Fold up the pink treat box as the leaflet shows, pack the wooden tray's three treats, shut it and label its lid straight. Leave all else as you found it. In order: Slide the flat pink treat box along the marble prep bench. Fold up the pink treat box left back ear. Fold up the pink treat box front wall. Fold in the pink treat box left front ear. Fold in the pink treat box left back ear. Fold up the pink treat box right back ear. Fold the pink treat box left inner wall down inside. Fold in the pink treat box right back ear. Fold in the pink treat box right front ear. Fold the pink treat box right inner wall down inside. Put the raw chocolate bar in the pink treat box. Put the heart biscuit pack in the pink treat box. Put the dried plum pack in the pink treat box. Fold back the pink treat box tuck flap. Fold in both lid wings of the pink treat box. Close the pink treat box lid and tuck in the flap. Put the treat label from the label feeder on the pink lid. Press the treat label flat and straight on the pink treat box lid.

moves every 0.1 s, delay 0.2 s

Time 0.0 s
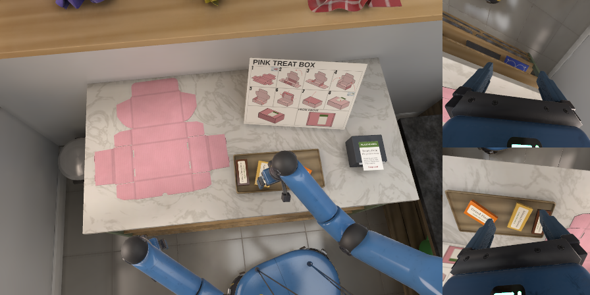C572 R539794313500600500407500464094e593760259 L431802252500600500407500464094e495765209

hold
R500497500 L500497500
R500490500e500491500 L500490500e500491500
R500482500e500482500 L500482500e500482500
R500477500e500478500 L500477500e500478500
R501478499e500479500 L501478499e500479500
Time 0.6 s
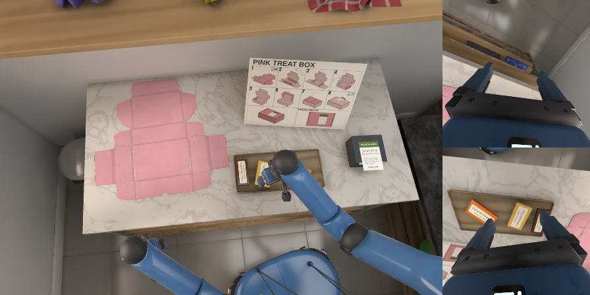C572 R539789313500600500407500464094e593756259 L431798252500600500407500464094e494761209

R500481499e501480499 L501481499e501480500
R500489500e501486499 L500489500e501486499
hold
hold
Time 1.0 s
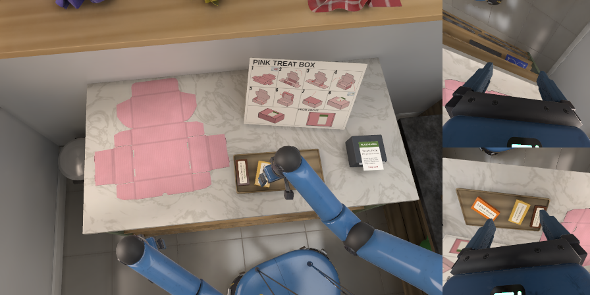C572 R539781312500600500407500464094e593747259 L431790252500600500407500464094e495753209

hold
L500499500
hold
B500502499
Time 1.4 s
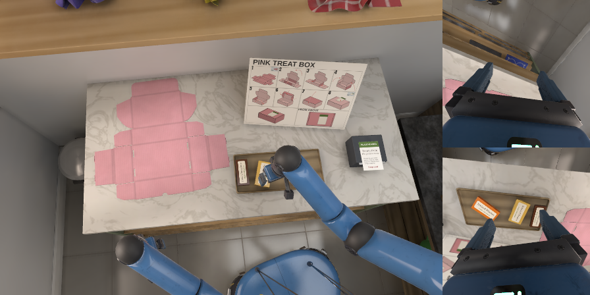C572 R539781313500600500407500464094e593747259 L431790252500600500407500464094e495753209

B502507498
B505514496
B507521493
B509528490
B511534489
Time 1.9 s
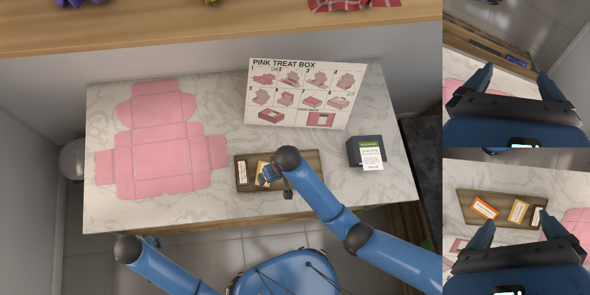C572 R536781313500600500406500465094e588747259 L428790253500600500406500465094e489753209

B513540487
B515546485
B517551483
B518555481
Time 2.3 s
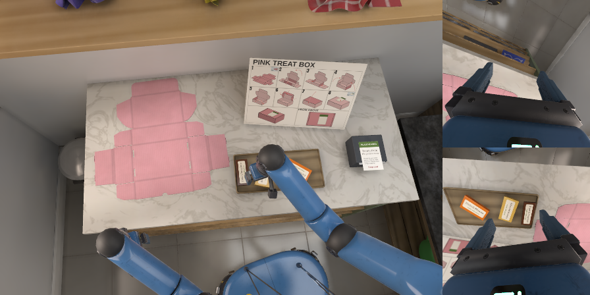C572 R523781314500600500405500469094e572747258 L413790258500600500405500469094e471753212

B519558480
B521562479
B522564479
B522566478
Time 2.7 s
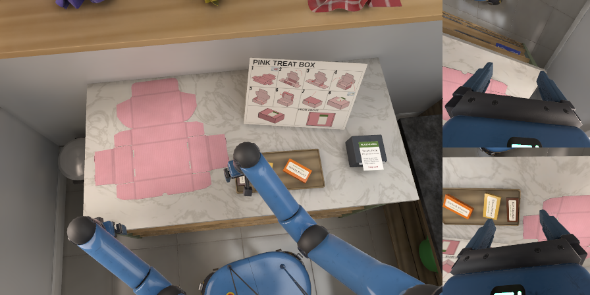C572 R505781316500600500403500474094e549747257 L391790267500600500403500474094e446753218

B522566478
B522566477
B522565478
B521563479
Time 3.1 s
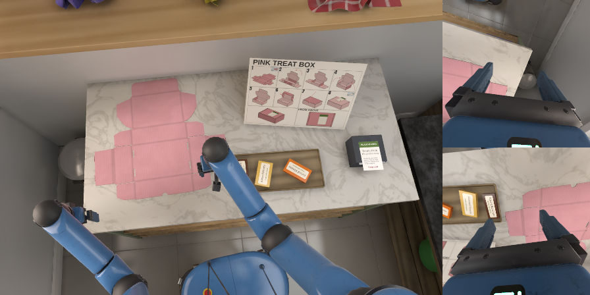C572 R482781320500600500402500481094e523747259 L365790279500600500402500481094e417753227

B520561480
B519557481
B518554482
B516549483
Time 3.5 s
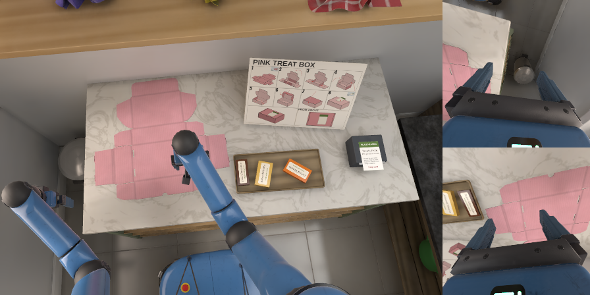C572 R462781326500600500401500487094e499747262 L342790292500600500401500487094e391753236

B514544485
B512538487
B511532489
B508526491
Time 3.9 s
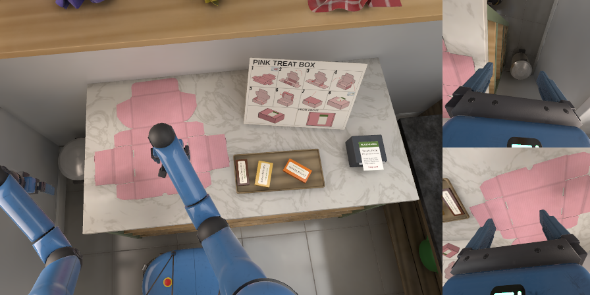C572 R446781331500600500400500492094e482747264 L325791303500600500400500492094e373753244

B506519494
B504511496
B502504499
hold
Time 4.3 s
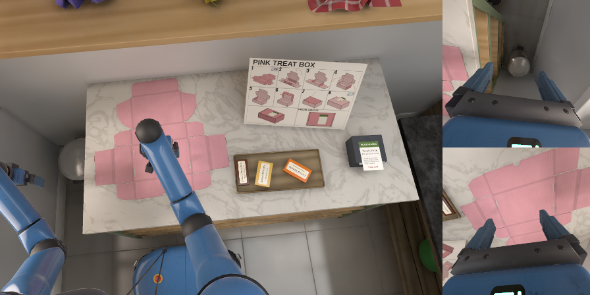C572 R439781334500600500400500495094e474747266 L317791309500600500400500495094e365753248

hold
hold
hold
hold
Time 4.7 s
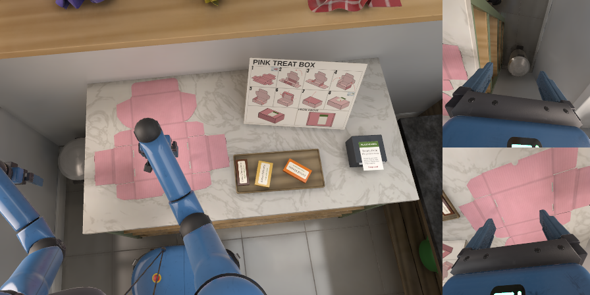C572 R439781334500600500400500495094e474747266 L318790309500600500400500495094e365753248

hold
hold
hold
R514515517508503502489 L517506513503495501487
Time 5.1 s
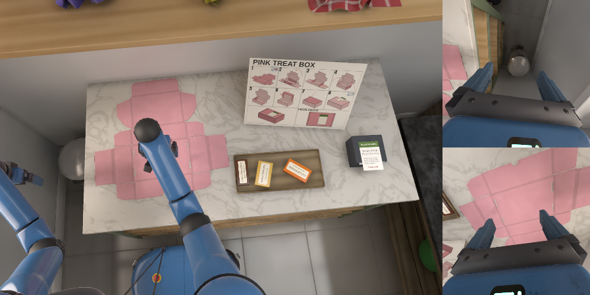C572 R439781334500600500400500495094e474747266 L317790309500600500400500495094e365753248

R527531535516507504476 L532514527506491502473
R534536540518509505500 L537517532507490503500
R536535541519509505460 L537517532508489503462
R537533540518510504460 L537517532508489503500
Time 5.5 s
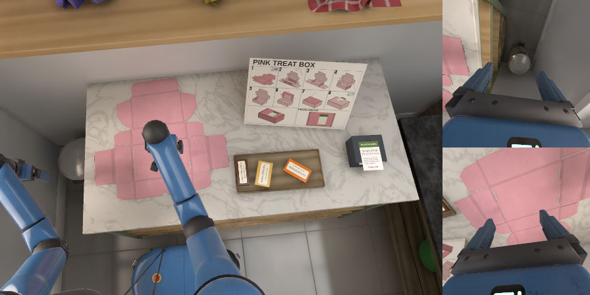C572 R446790343497599515400496501094e480751263 L326794317498600505401499486084e370754248

R539531538517512503460 L536517531508490502478
R542529536514513500462 L535516531508490502500
R543528533509514498460 L535516531508490503486
R541526531502513494466 L534515530508490503500
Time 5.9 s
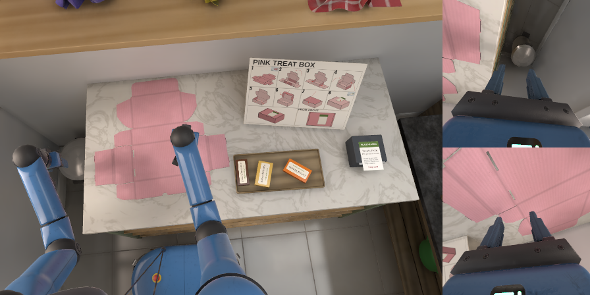C572 R463805361496592539402489516041e486752261 L342802331492598516405497470041e377755249

R537524527496510491500 L531514528507491502487
R526516519496507493500 L532514528507491502500
R511507508498503497500 L534515530508490502486
L535515530508490502500
